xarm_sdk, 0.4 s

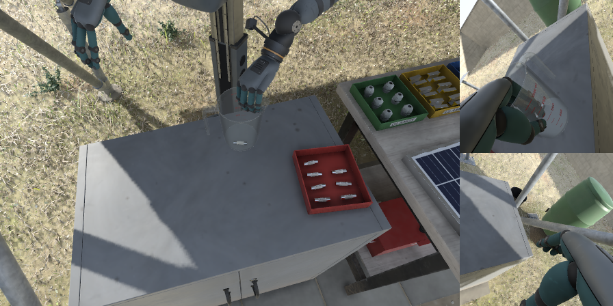R 435 14 248, 0 0 -100, 100 0 0, 96, tips 15 -12 123, 21 106 124, 4 106 125, -13 107 122, -28 104 102. L 301 317 87, 17 2 -99, -96 23 -16, 0, tips 16 -40 124, 21 -56 125, 5 -51 124, -12 -50 122, -27 -54 109. Camera 755 562 650, -44 -31 -84, -52 85 -4
right.set_servo_cartesian([434.5, 13.5, 248.0, -179.8, 0.1, 90.0])
right.set_gripper_position(850)
right.move_thumb(14.9, -12.0, 123.1)
right.move_index(21.1, 105.6, 124.2)
right.move_middle(3.9, 106.3, 125.3)
right.move_ring(-12.6, 106.7, 121.6)
right.move_little(-28.2, 104.3, 102.2)
left.set_servo_cartesian([301.1, 317.2, 86.6, -170.8, 3.4, -103.2])
left.set_gripper_position(0)
left.move_thumb(16.1, -39.8, 123.8)
left.move_index(21.3, -55.9, 125.4)
left.move_middle(4.6, -50.5, 124.5)
left.move_ring(-12.5, -50.1, 121.8)
left.move_little(-27.1, -54.3, 109.4)

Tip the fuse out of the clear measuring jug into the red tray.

right.set_servo_cartesian([434.7, 13.8, 248.0, -179.9, 0.0, 90.0])
left.set_servo_cartesian([301.3, 317.6, 126.5, -170.8, 3.3, -103.2])
left.move_thumb(17.2, -64.7, 112.9)
left.move_index(20.3, -40.0, 119.4)
left.move_middle(4.8, -46.7, 121.9)
left.move_ring(-11.8, -45.9, 120.2)
left.move_little(-27.3, -52.9, 108.5)
